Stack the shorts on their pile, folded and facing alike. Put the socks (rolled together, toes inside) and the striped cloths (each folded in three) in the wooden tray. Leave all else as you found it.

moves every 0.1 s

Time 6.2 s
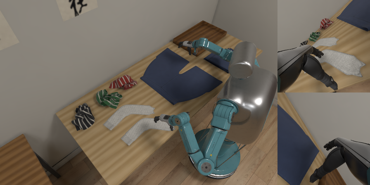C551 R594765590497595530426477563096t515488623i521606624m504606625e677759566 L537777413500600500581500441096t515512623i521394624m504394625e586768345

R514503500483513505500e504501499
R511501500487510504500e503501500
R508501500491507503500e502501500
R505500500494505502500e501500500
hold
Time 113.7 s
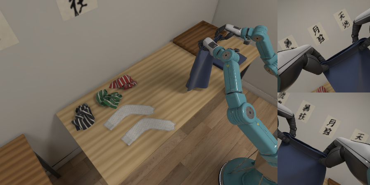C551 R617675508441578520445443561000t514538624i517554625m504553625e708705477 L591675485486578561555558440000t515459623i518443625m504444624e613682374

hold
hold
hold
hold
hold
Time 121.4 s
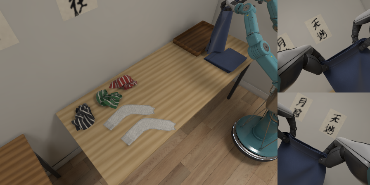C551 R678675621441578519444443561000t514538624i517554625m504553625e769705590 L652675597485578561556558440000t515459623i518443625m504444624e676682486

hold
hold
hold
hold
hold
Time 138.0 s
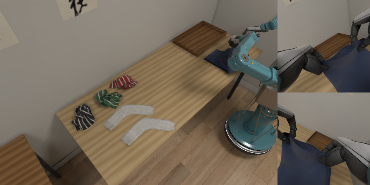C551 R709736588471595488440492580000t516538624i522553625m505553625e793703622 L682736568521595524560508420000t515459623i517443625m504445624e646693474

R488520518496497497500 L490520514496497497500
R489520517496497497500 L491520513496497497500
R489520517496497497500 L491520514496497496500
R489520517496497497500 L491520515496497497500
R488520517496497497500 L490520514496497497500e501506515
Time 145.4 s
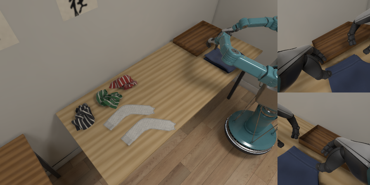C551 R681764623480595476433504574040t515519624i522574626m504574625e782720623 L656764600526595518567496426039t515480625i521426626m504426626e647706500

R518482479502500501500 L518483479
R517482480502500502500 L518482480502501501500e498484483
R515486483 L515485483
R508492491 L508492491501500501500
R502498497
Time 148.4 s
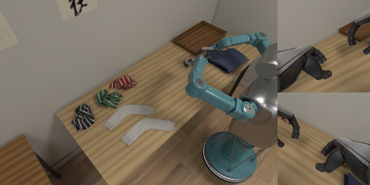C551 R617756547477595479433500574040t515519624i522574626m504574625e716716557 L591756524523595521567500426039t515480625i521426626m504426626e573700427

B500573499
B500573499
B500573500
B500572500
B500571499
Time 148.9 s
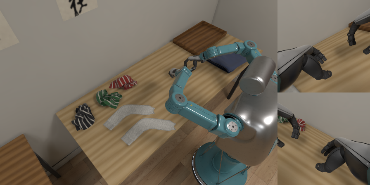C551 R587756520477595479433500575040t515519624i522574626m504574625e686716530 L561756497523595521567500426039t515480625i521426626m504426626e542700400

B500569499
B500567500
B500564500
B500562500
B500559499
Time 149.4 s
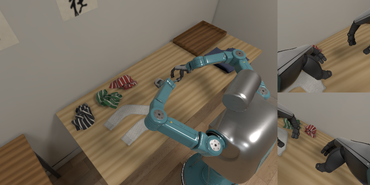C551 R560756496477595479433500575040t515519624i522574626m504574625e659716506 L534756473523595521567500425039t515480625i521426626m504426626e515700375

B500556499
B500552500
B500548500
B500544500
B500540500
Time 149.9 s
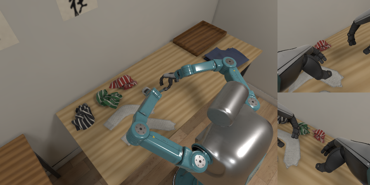C551 R539756477477595480434500575040t515519624i522574626m504574625e638716487 L513756454523595521567500425039t515480625i521426626m504426626e494700357

B500535500
B500531499
B500526499
B500520500
B500515500
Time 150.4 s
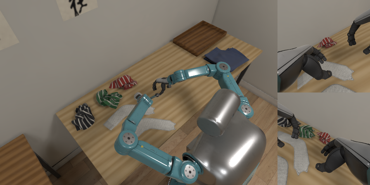C551 R527756467477595480434500575040t515519624i522574626m504574625e626716476 L501756444523595521566500425039t515480625i521426626m504426626e482700346

R501500501 B500510500
B500505500
B501506494
B503517478
B505531460
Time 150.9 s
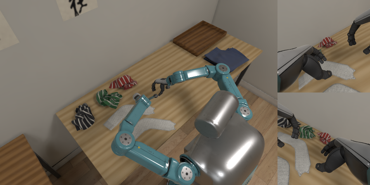C551 R527756466476595480436500577040t515519624i522574626m504574625e626716472 L500755444523595520564500423039t515480625i521426626m504426626e478700347

B507542447
B509547441
B509545442
B507538451
B505527465
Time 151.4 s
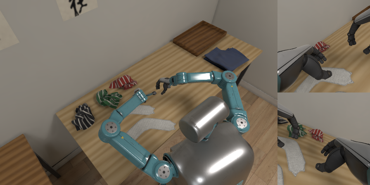C551 R533756469473595485453500588040t515519624i522574626m504574625e632716455 L502756453527595515547500412039t515480625i521426626m504426626e461700363

B502513483
hold
hold
hold
hold
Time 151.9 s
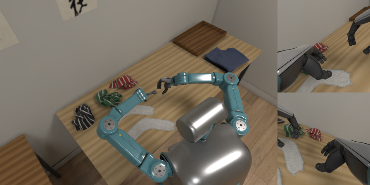C551 R534756470472595486456500590040t515519624i522574626m504574625e632716453 L503756455528595514545500411039t515480625i521426626m504426626e459700365

hold
hold
R496505497502494499500m500501500 L489505495501507502500t500501500i500499500
R492511495504487499500t500499500i500501500 L477511490502514504500m500499500
R489513493505485498500 L470514487502517504500
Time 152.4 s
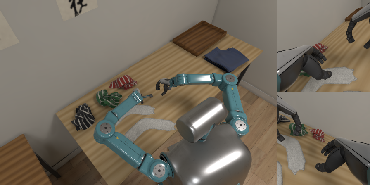C551 R532759469475596487445497584040t515519624i522575626m504575625e632717453 L497759452526596512533503406041t515481625i521425626m504426626e455703361

R490512493505485498500 L471513487502517505500t500501500
R491513493505484499500 L472512487502517505500m500499499
R491514494505484499500t500499500m500501500 L472513487502517505500i500499500e488510479
R490513494505485498500 L471513487502517505500
R490513493504485498500i500501500 L471512487502517505500t500501500m500499500
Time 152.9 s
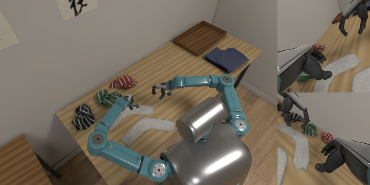C551 R527765465482598490424493565042t515518624i522575626m504576625e629721453 L481765444520598509502508400042t515481625i521424626m504424625e448709349

R491513493504485499500 L472513487501517505500
R491513493505485499500t500499500 L472513488502517505500
R491513494505485498500 L472513487502517505500
R490512493505484498500m500501500 L471513486502517505500t500501500i500499500
R490513493505484499500e490503501 L472513487502517505500
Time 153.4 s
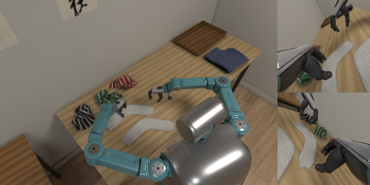C551 R522772461487599494409490540044t515518624i522576626m504576625e624724454 L466772437514599507471510405044t515482624i521424626m504424625e444718341

R491513493505485499500t500499500i500501500 L472513487502517505500m500499500
R490513494505485498500 L472513487502518505500e499510497
R490513493504485498500 L471512487502518505500t500501500i500499500
R491513493504485499500 L472512487502517505500
R492514494504486499500 L473514488501516505500
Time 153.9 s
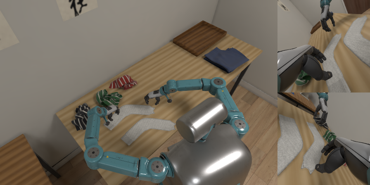C551 R518779458490600499401491512045t515517624i522577626m504577625e619727453 L451779430507599507443510419046t515483624i521423626m504423625e443725339

R494515496503491499500 L479516491501510504500
R498517498 L485518493
R500519500 L488519494
R500519500500500500500 L488519496
R500519500 L489519496
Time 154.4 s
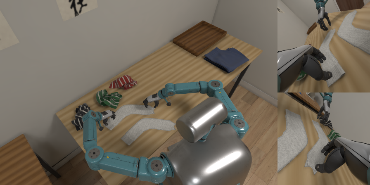C551 R517789457491600500401491507045t515517624i522577626m504577625e616732453 L443788427505600507438509422046t515483624i521423626m504423625e444730340

R500517500 L489517496
R500511500 L493511497
hold
hold
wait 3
R501500501
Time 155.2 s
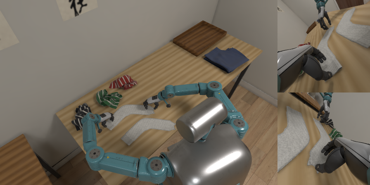C551 R517792457491600500401491507045t515517624i522577626m504577625e616735452 L441792426505600507438509422046t515483624i521423626m504423625e444732340

hold
R500500501
hold
hold
hold
R500504500 L500504499
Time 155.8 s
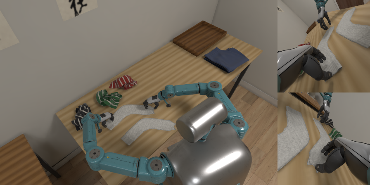C551 R517792458491600500401491507045t515517624i522577626m504577625e616735452 L441792426505600507438509422046t515483624i521423626m504423625e444732340

R500508500 L499508498
R500510500 L499510498
R500509500 L499509499
R500507500 L500507499
R500505500 L500505500
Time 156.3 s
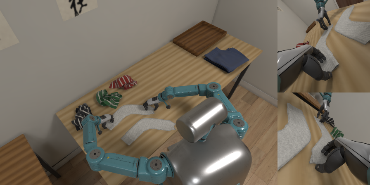C551 R517797458491600500401491507045t515517624i522577626m504577625e616737452 L441797425505600507438509422046t515483624i521423626m504423625e444734340

R500504500 L500504500
R500503500 L500504500
R500503500
hold
Rt501499500 Lt501500500
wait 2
R499503500t501502501i499498500m500499500 L501504500t500498500i500502500
Rt501507500i499495500m500498500 L501504501t500493499i500505499m500502499
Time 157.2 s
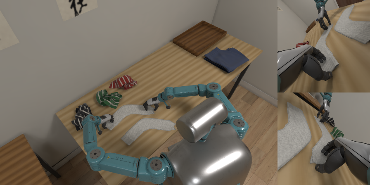C551 R517797458491600500401491507045t515516624i521576626m504577625e615737452 L441797425505600507438508422046t515484624i521423626m504423625e444734340

R498503500t501513499i499492499m500496499 L502504502t501487498i499509498m500504499e500498503
R497504500t501515498i500492499m500495499e497499501 Lt501486498
R497503500t501518496i500490497m500493498 L502503502t501483497i500509498m500506499
R497503500t501511498i500493499m500494500 L502502502t501490498i500506499
R497502500t501512497i500491498m500493499 Lt501488497i500508499m500506499
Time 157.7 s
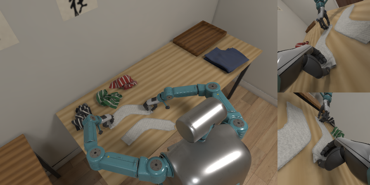C551 R515798458492600500401492507016t516535621i521564623m504569624e614737452 L441798426505600507438508422019t516466621i521435623m504430624e444734341

R498500500m500495499 L502500502i500506499m500506499
R498500500t500505499i500495499m500495499 Lt500493499i500506500m500505500
R497500501t500500501i500498500m500497500 L501501502t500495499i500505499m500505500
Ri500500501m500498501 L501501502t500496499i500504499m500504500
R498500500i500499501m500498501 L502500502t500496499i500505499m500504500
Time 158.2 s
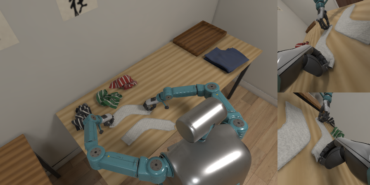C551 R514798458491600500401491507005t517540621i521558623m504562624e613737452 L442798427505600507438509422003t517458620i521442622m504437623e444734342

R498501500t500501500 Lt500497500i500504500m500503500
R497501500t500502500i500497500m500497500 L501501501t500496499m500503500
Rt500503500 L501501502t500494499i499506499m500503500
R498501500t500504499i500497499m500497500 L501501502t500493498m500503500
R498501500t500508497i500494498m500496499 L501501502t501492498i500507498m500503500
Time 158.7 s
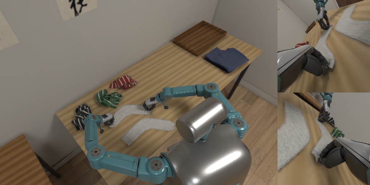C551 R513798458491600500401491507002t517541622i521556624m504559624e612737451 L443798428505600507438509422000t516458621i520443624m504442623e445734343

R498501500t500509497i500493498 L501501502t501491497i500508497m500503499
R498501501t500510496m500497499 L502501502t501490497i500509497m500503499
R498501501t500511496i499492497m500497499 L502501502
R498501501 Lt501490496m500502500
R497501500m500497499 L501501502t501489496i499510497m500503500
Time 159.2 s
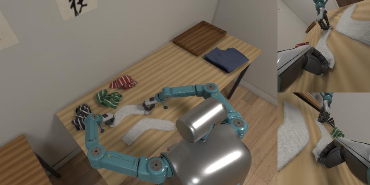C551 R512798458491600500401491507000t516541622i520556624m504556623e611738451 L444798428505600507438509422000t516457622i521443624m504444623e445734343

Rt501512496i500491497 L501502502
R498501500 L501502502i499511496
L501502501t501488495m500503499
Ri499490496m500496499 Lt501487495
Rt500512495 Li500511496
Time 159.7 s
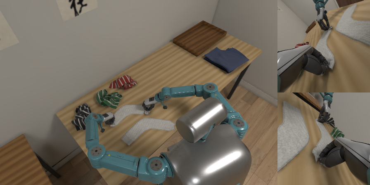C551 R511798458491600500401491507000t516542622i520556624m504555624e610738451 L444798429505600507438509422000t516457622i521444625m504446623e445734344

Rt500513495
Ri500489496
hold
Li498511496
Rm500496499
Lm500503499
hold
Rt501514495i499489496 Li500512496
R500499501 L499499500t502486495
R500494501t501514494 L499494500
R500489500t501515494i499488495m501496498 L500490500i499512495m500503499
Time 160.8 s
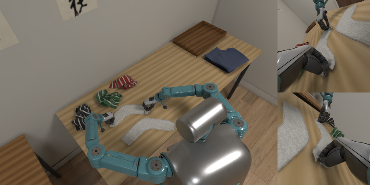C551 R512797458491600500401491507000t516542623i521556625m504554624e610737451 L444797429505600507438508422000t516457623i521445625m504446624e445734343

R500486500 L501487500t501485494m500504499
R502485499 L502485498
R505483496 L504482496i499513495
R507481494 L507481494
R507480493 L508480494m501504498e497488490
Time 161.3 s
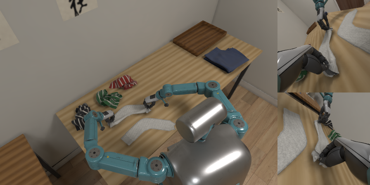C551 R513789457491600501401491507000t516542623i520556625m505553624e613733452 L445789428505600507438509422000t515457623i522445625m504447624e444730340

R507480494 L507481493t502485494e497488491
R507480494e509485502 L507481493
R511484491 L510484492m500505498
R516490488 L515490491500501499500
R520495486500501500500 L519494490500502499500
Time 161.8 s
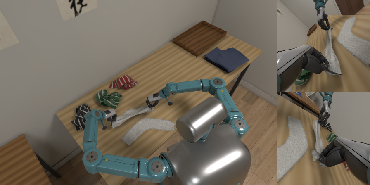C551 R519780452491600501401491507000t516542623i520556625m505553624e619727453 L451780424505600507438509422000t515455623i522445626m504446625e442726334

R521496485500502500500 L520496489i498513494
R521496485 L520496489499502500500
R521496485 L520496489
R521496485499501500500 L520496490500502500500
R522496485499502500500 L520496489
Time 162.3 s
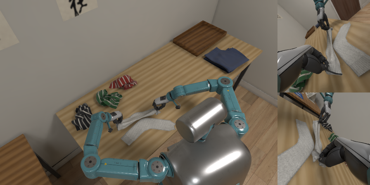C551 R530777444491600501401491509000t516542623i520556625m505553624e630726454 L462777418505600507435509424000t514455622i522446625m504446625e442725328

R522496485500502499500e519494498 L520495489
R521496485 L520496489500501500500i498512495
R521496485500501500500 L520496489500502500500
R521496485 L520496490
R517497488499501499500 L515496492500501500500e500495494
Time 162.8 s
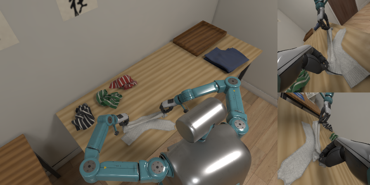C551 R542775437491600501401491512000t516542623i520556625m505553624e641724452 L473775413505600507433509426000t513455622i522446625m504446625e442724323

R508498494 L508498496
hold
R499500500500500500500
hold
hold
